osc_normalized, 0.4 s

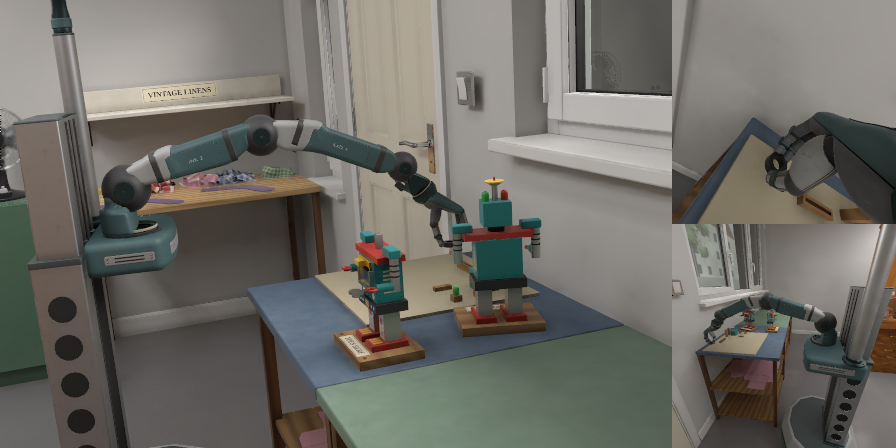R 842 0 56, 1 0 -100, 100 -2 1, 23, tips 15 27 124, 24 65 125, 6 64 125. Base. Camera 294 -1864 557, 13 97 -22, 98 -16 -8

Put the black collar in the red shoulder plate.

[-0.261, -0.460, 0.187, 0.002, -0.011, -0.165, 0.83, 0.000, 0.000, 0.000, 0.000, 0.000, 0.000, 0.000, 0.000, 0.000, 0.000, 0.000, 0.000]
